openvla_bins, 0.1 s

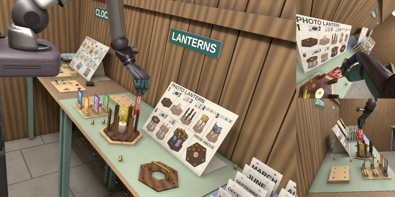R -37 -27 1115, -9 94 34, 89 23 -40, 0, tips 14 39 124, 25 51 126, 8 52 126, -10 41 61, -19 36 58. Base. Camera 646, 16 -92 -37

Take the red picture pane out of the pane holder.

128 128 128 128 128 128 0 128 128 128 128 128 128 128 128 128 128 128 128 128 128 128 128 128 128
